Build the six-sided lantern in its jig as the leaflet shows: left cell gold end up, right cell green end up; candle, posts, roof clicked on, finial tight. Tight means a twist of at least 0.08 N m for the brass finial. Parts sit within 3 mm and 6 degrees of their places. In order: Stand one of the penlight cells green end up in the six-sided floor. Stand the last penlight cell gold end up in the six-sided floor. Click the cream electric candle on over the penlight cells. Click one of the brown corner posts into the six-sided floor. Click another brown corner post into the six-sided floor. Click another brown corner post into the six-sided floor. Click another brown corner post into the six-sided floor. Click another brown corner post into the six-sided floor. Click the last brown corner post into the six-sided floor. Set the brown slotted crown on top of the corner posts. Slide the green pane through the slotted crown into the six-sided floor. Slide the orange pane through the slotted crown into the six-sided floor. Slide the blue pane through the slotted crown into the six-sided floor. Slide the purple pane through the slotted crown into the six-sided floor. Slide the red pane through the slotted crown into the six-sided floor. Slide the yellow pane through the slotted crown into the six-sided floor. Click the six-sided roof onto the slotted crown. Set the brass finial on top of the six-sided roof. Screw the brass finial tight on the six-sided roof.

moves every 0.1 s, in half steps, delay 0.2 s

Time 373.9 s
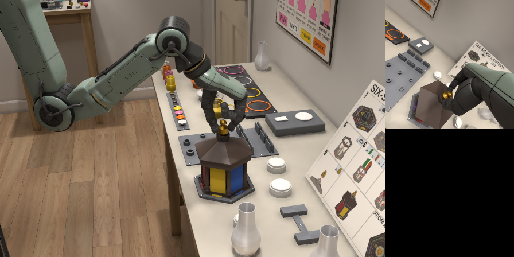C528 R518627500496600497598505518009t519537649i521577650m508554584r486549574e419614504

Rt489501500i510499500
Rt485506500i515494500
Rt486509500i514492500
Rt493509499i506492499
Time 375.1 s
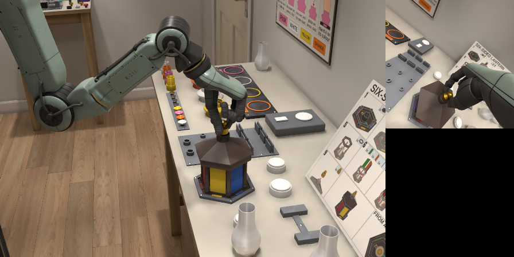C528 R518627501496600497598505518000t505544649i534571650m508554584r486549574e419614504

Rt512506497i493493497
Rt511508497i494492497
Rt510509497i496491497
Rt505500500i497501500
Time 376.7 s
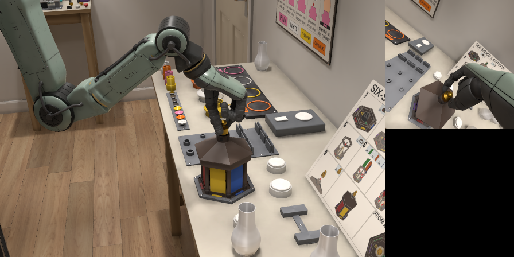C528 R518627501496600497598505518000t503544648i537570650m508554584r486549574e419614504

Rt510504499i495494497
Rt510505498i494494497
R500502500t511505498i493494497
Rt512506498i493493497
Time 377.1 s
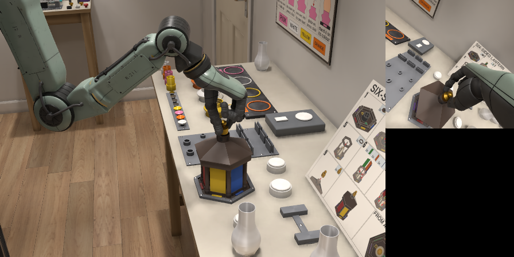C528 R518627501496600497598505518001t506543649i533572650m508554584r486549574e419614504

Rt512507498i494493497
Rt511509497i495492497
Rt509510497
Rt503499500i498502500
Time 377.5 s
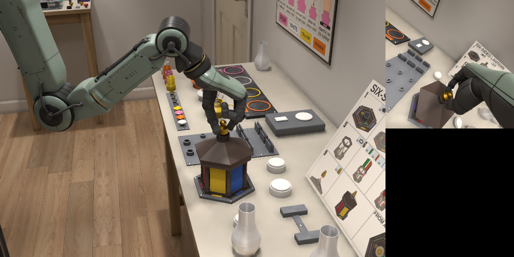C528 R518627501496600497598505518008t514538649i525576650m508554584r486549574e419614504

Rt501496500i499505500
Rt499496500i500505500
Rt494498500i505502500
Rt488502500i511498500
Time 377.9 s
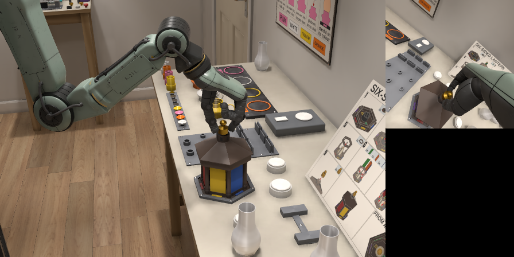C528 R518627500496600497598505518012t519535649i521579650m508554584r486549574e419614504

Rt484507500i515493500
Rt487509500i512492500
Rt495509499i505492499
Rt504510499i498491499
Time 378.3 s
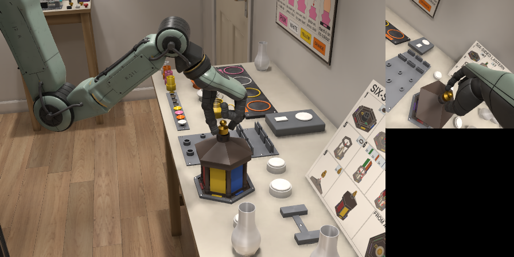C528 R518627501496600497598505518012t508535649i532578650m508554584r486549574e419614504

Rt509511499i494489498
Rt510506500i495492498
Rt509505500i496494498
Rt509504499i495494497
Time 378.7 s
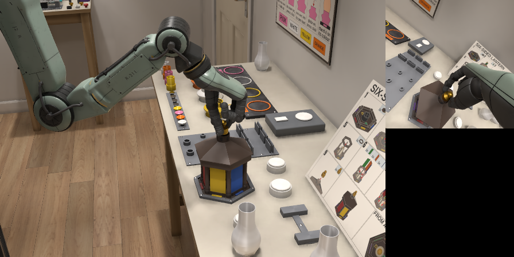C528 R518627501496600497598505518000t504545648i536570650m508554584r486549574e419614504

Rt510504498i494494497
Rt511505498i494494497
Rt512506498i494494497
Rt512507498i494493497
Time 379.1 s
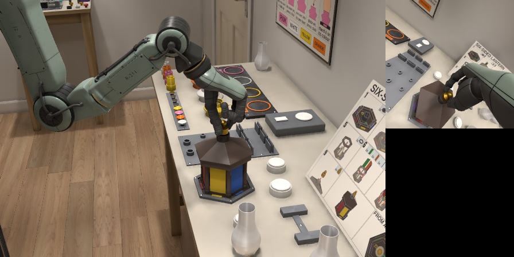C528 R518627501496600497598505518002t507542649i532572650m508554584r486549574e419614504

Rt511508497i494492497
Rt510509497i495492497
Rt504499500i496501500
Rt502497500i499504500
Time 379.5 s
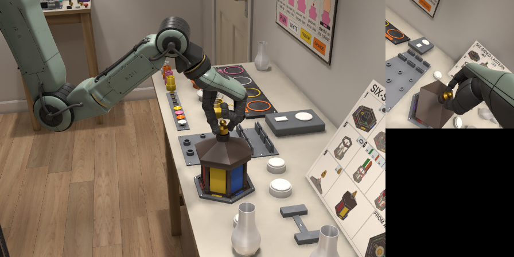C528 R518628500496600497598505518008t515538649i524575650m508554584r486549574e419614504

Rt501496499i500505500
Rt497497500i503504500
Rt491500500i509500500
Rt485505500i514495500
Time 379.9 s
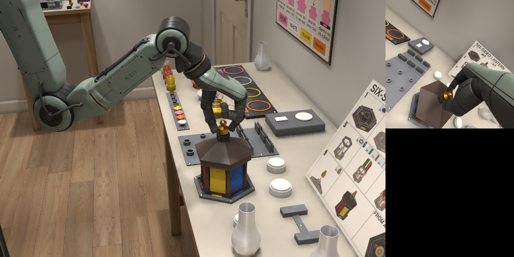C528 R518628501496600497598505518013t519534648i521579650m508554584r486549574e419614504

Rt485509500i514492500
Rt491509500i508492500
Rt500510500i500491499
Rt507511499i495490498
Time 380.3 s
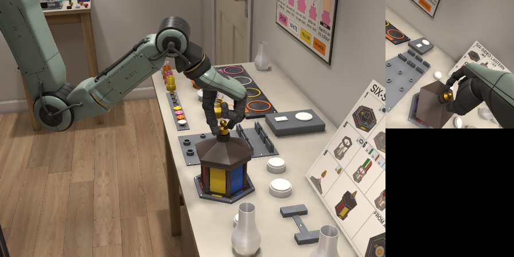C528 R518627501496600497598505518009t505537649i535576650m508554584r486549574e419614504

Rt509510499i494490498
Rt509505499i495493498
Rt509504499i495494497
Rt510504499i495495497
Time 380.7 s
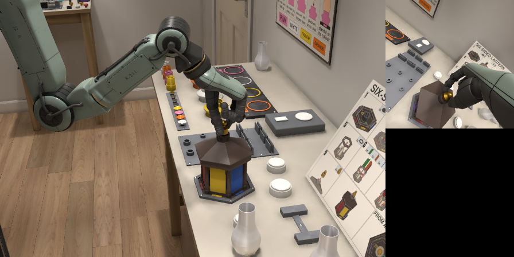C528 R518627501496600497598505518000t504545649i535570650m508554584r486549574e419614504

Rt511505499i494495497
Rt512506498i494494497
Rt512506497i493493497
Rt512508497i494492497
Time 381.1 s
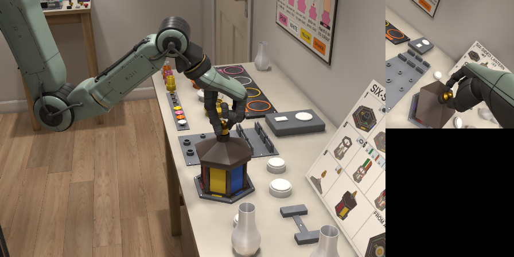C528 R518628501496600497598505518003t508542649i531573650m508554584r486549574e419614504

Rt510509497i495492497
Rt509510498
Rt503499500i498503500
Rt501496499i500505500
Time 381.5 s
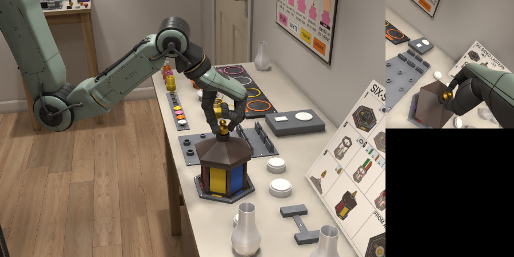C528 R518628500496600497598505518009t516537649i522576650m508554584r486549574e419614504

Rt498496499i501505500
Rt493498500i507502500
Rt487503500i513497500
Rt485508500i515492500
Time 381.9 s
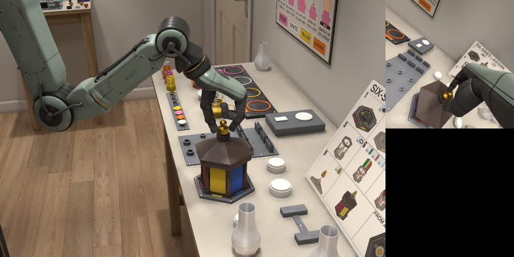C528 R518627501496600497598505518014t519534648i521580649m508554584r486549574e419614504

Rt489509500i511491500
Rt497509500i503492500
Rt504510499i496491498
Rt508511499i493490497
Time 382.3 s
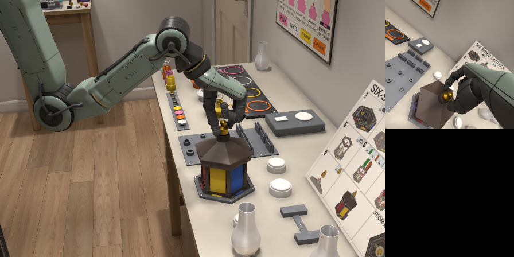C528 R518627501496600497598505518006t503539648i537574650m508554584r486549574e419614504

Rt509506500i495493498
Rt509504500
Rt510504499i496494498
Rt510504498i494494497
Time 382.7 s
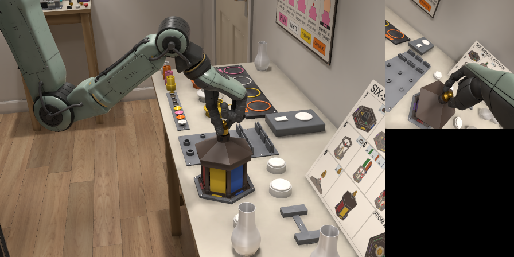C528 R518628501496600497598505518000t504545648i535571650m508554584r486549574e419614504

Rt511505498i493494497
Rt511506498i493494497
Rt512507498i494493497
Rt511509497i495492497
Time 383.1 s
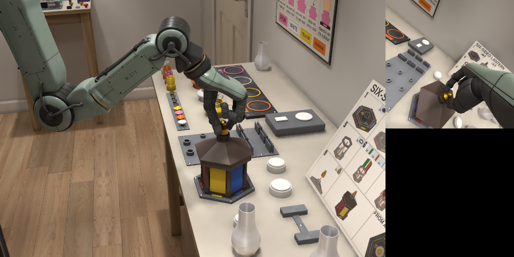C528 R518628501496600497598505518004t509540648i530574650m508554584r486549574e419614504

Ri496491497
Rt503499500i497501500
Rt501496500i499504500
Rt500496500i500505500
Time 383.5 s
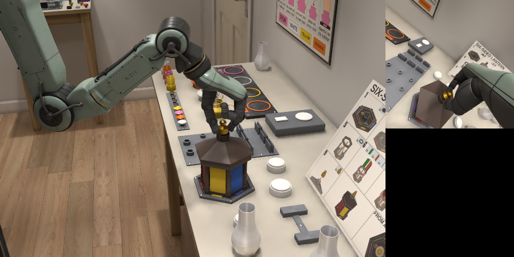C528 R518628500496600497598505518008t518537649i522576650m508554584r486549574e419614504

R500500500t496497500i504503500
Rt489501500i510499500
Rt485506500i515494500
Rt486509500i513492500
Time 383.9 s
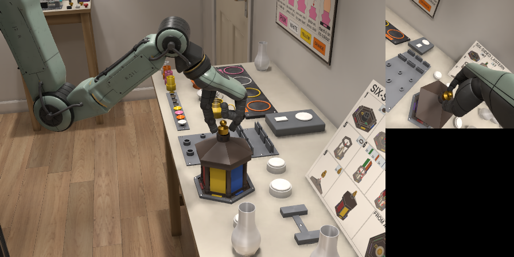C528 R518627501496600497598505518015t518533649i522581650m508554584r486549574e419614504

Rt494509499i507492499
Rt502510499i499491499
Rt508511499i494490498
Rt509506500
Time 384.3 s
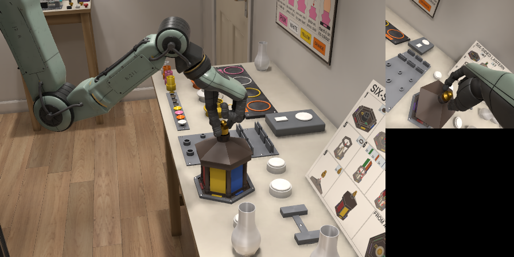C528 R518628501496600497598505518004t501541649i538573650m508554584r486549574e419614504

Rt508505500
Rt509504499i496494497
Rt510504499i495494497
Rt511504498i493494497
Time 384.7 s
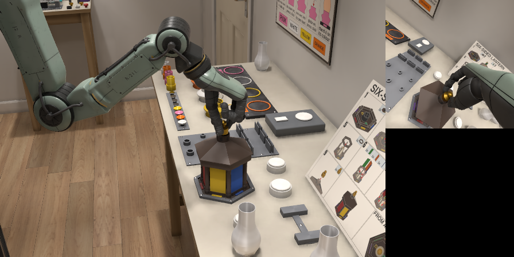C528 R518628501496600497598505518000t505545648i535570650m508554584r486549574e419614504

Rt512505498i493494497
Rt512506497i493493497
Rt511508497i494493497
Rt510509497i496492497
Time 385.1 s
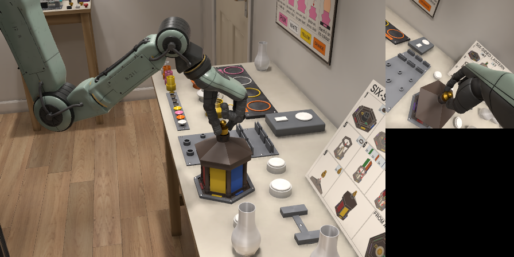C528 R518628500496600497598505518005t510540648i529574650m508554584r486549574e419614504

Rt505500500i497501500
Rt502497500i498503500
Rt501495500i499505500
Rt499497500i502504500
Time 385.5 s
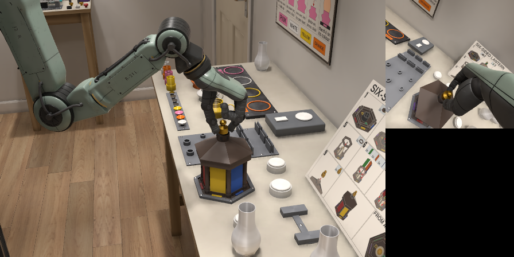C528 R518628500496600497598505518009t518537648i522576649m508554584r486549574e419614504

Rt492500500i508501500
Rt486504500i513496500
Rt484508500i514492500
Rt490509500i509492500
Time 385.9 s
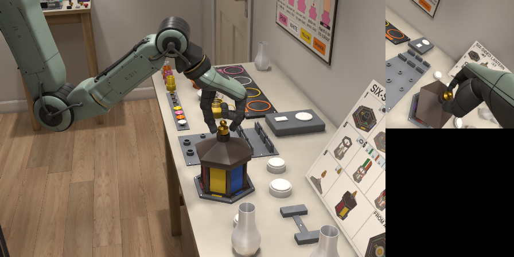C528 R518628501496600497598505518015t516533648i524581650m508554584r486549574e419614504

Rt499510499i502491499
Rt506511499i496490498
Rt509510499i494490498
Rt509505500i495493498
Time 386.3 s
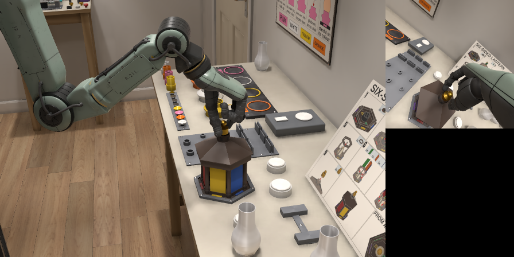C528 R518628501496600497598505518001t502542648i537572650m508554584r486549574e419614504

hold
Rt510504499i495494497
Rt511504499i494494497
Rt512505498i493494497
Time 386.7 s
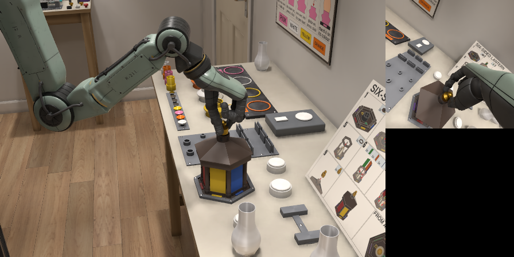C528 R518627501496600497598505518000t505544648i534571650m508554584r486549574e419614504

Rt512506498i493493497
Rt511508497i494492497
Rt510509497i495492497
Rt508510497
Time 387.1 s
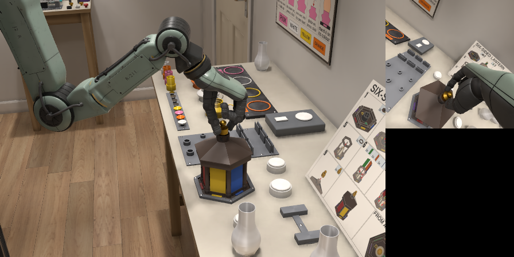C528 R518628500496600497598505518006t512539649i527575650m508554584r486549574e419614504

Rt503499500i497502500
Rt501496500i499505500
Rt500495500i500505500
Rt495498500i505502500
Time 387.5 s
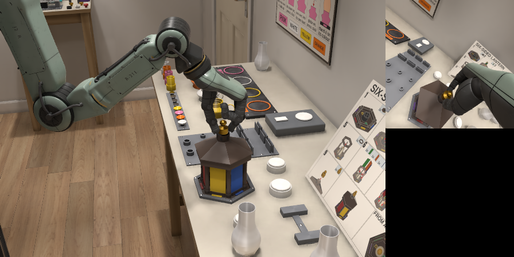C528 R518628500496600497598505518009t519537649i521577650m508554584r486549574e419614504

Rt488502500i511498500
Rt484507500i515493500
Rt487508500i513492500
Rt495509499i505492499
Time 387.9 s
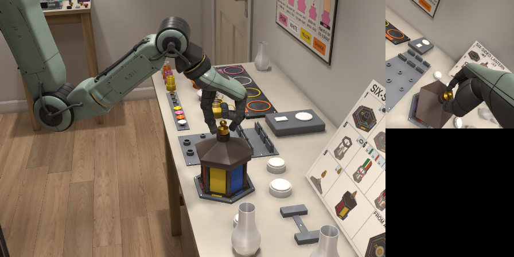C528 R518628501496600497598505518014t513534649i526580650m508554584r486549574e419614504

Rt504510499i498491498
Rt509511499i494489498
Rt509506500i494492499
Rt508505500i495494498
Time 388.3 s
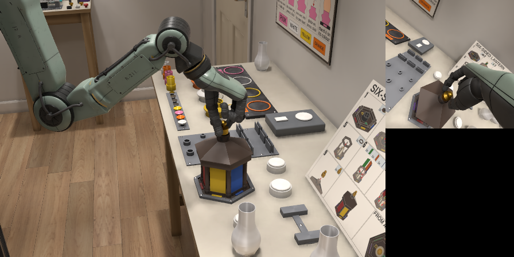C528 R518628501496600497598505518000t503544648i537571649m508554584r486549574e419614504

Rt509504499i495494497
Rt510505499i495494497
Rt511505498i494494497
Rt512506498i494494497
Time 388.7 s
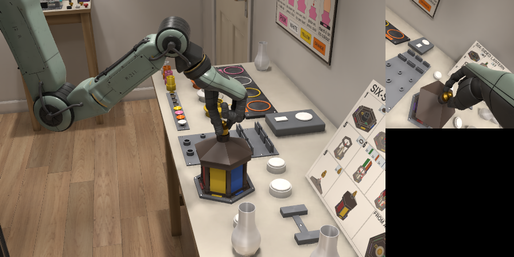C528 R518628501496600497598505518000t506544649i533572650m508554584r486549574e419614504

Rt512507497i494493497
Rt511508497i494492497
Rt510509497
Rt504499500i496501500
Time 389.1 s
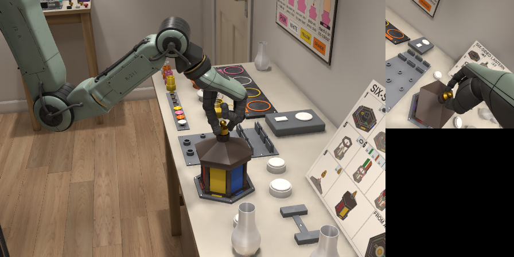C528 R518628500496600497598505518007t513539649i527575650m508554584r486549574e419614504

Rt502497500i499504500
R499500502t501496500i500505500
Rt498497500i503503500
Rt491500500i509500500
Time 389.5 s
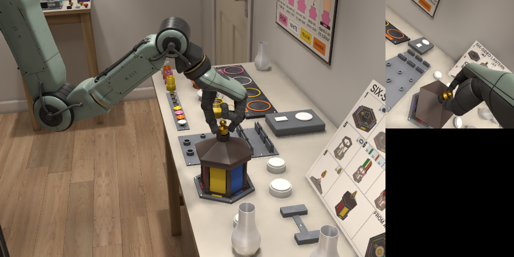C528 R518628500496600497598505518011t518536649i521578650m508554584r486549574e419614504

Rt485505500i514495500
Rt485509500i514492500
Rt492509500i508492500
Rt500510499i500492499
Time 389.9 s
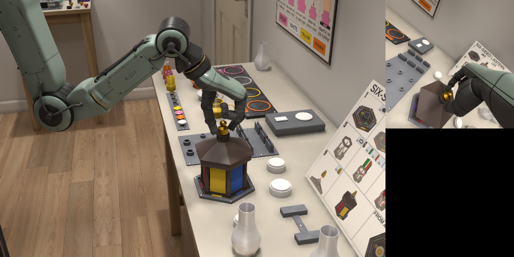C528 R518628501496600497598505518013t510534649i530579650m508554584r486549574e419614504

Rt507510499i495490498
Rt508510498i494490497
Rt508505500i495493498
Rt509504500i495494498
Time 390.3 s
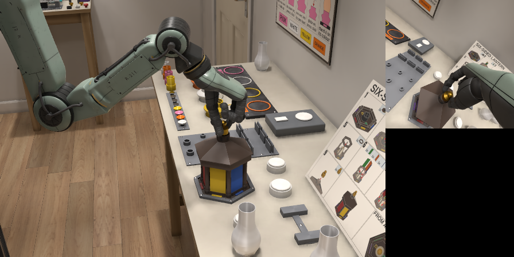C528 R518628501496600497598505518000t504545648i536570650m508554584r486549574e419614504

Rt510504499i495494497
Rt511504498i494494497
Rt512505498i493494497
Rt512506498i493493497
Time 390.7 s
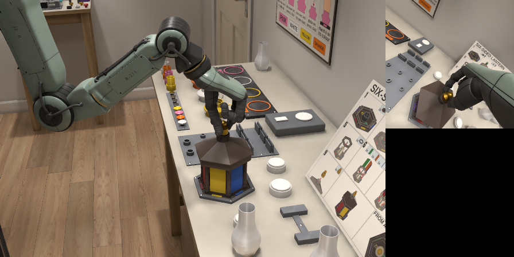C528 R518628501496600497598505518001t506543649i533572650m508554584r486549574e419614504

Rt512508497i494492497
Ri495491497
Rt507510497i497491497
Rt502499500i498503500
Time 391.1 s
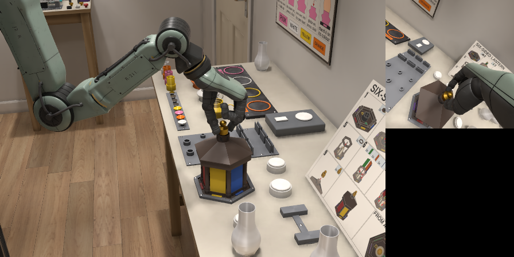C528 R518628501496600497598505518008t515537649i525576650m508554584r486549574e419614504

Rt500496500i500506500
Rt498496500i501505500
Rt493498500i507502500
Rt487503500i513497500
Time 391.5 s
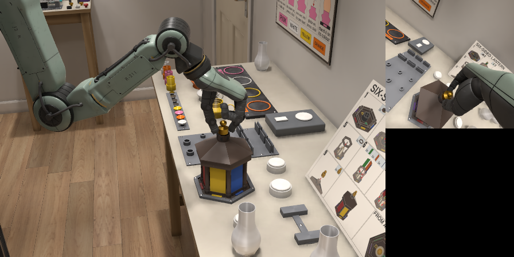C528 R518628501496600497598505518012t519535649i521579650m508554584r486549574e419614504

Rt484508500i515492500
Rt489509500i511491500
Rt497509499i503491499
Rt505510499i496491498
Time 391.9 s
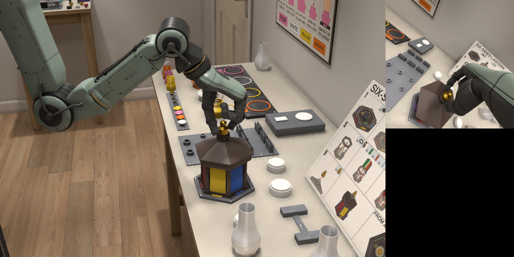C528 R518628501496600497598505518011t507536649i534578650m508554584r486549574e419614504

Rt509511499i494490498
Rt509506500i495493498
Rt509505500i496494498
Rt509504499i495494497
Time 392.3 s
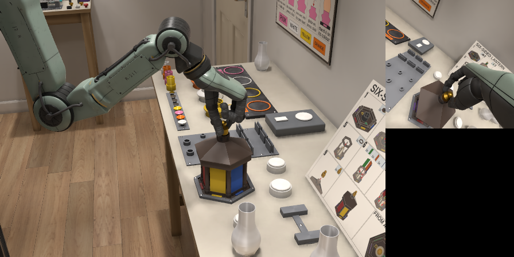C528 R518628501496600497598505518000t504545648i536570650m508554584r486549574e419614504

Rt510504498i494494497
Rt511505498i493494497
Rt512506498i493494497
Rt512507497i494493497
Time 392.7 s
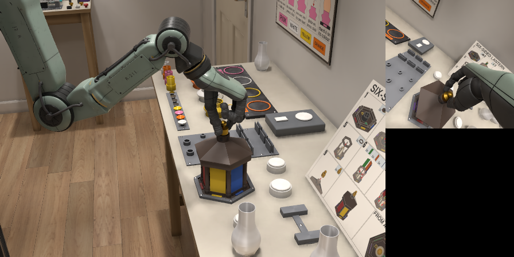C528 R518628501496600497598505518002t507542649i532572650m508554584r486549574e419614504

Rt511509497i495492497
Rt509510497i496491498
Rt503499500i496502500
Rt501496500i498504500
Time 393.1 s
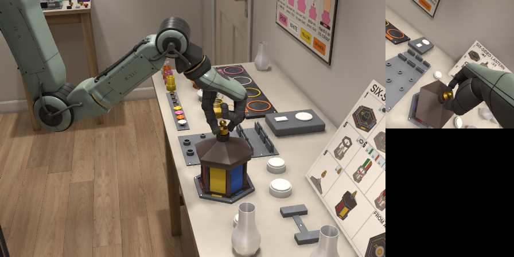C528 R518628501496600497598505518008t516537648i524575650m508554584r486549574e419614504

Rt500495500i500505500
Rt496497500i505503500
R500500500t490501500i511499500
Rt485506500i515494500
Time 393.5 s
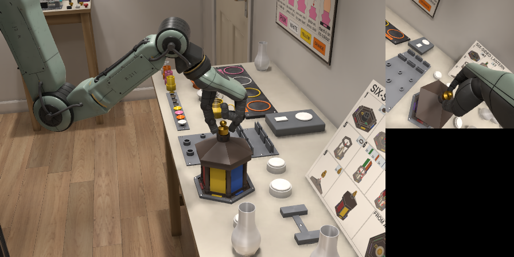C528 R518628501496600497598505518014t519534649i520579650m508554584r486549574e419614504

Rt486509500i513492500
Rt493509499i506492499
Rt502510499i499491498
Rt508511499i495490498
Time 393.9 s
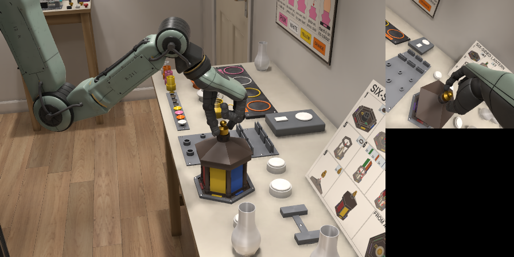C528 R518628501496600497598505518008t504537649i536576650m508554584r486549574e419614504

Rt509507500i494492498
Rt508505500
Rt509505500i495494498
Rt510505499i495494498
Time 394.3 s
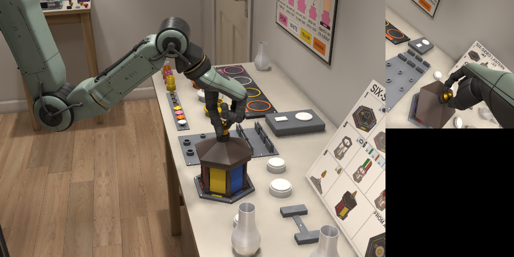C528 R518628501496600497598505518000t505545648i536570650m508554584r486549574e419614504

Rt511505498i494494497
Rt512505498i493494497
Rt512506498i493493497
Rt512508497i494492497
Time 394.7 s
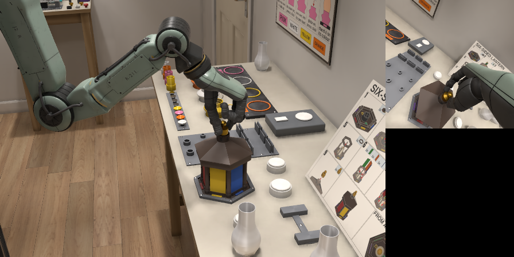C528 R518628501496600497598505518003t508541649i531573650m508554584r486549574e419614504

Rt510510497i496491497
Rt504500499i496501500
Rt501498500i498503500
Rt501496500i500505500
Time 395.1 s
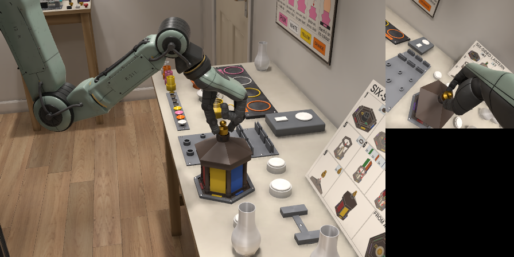C528 R518628500496600497598505518009t518537649i522576650m508554584r486549574e419614504

Rt498497500i502504500
R500500500t492499500i508501500
Rt486504500i514496500
Rt485508500i515492500
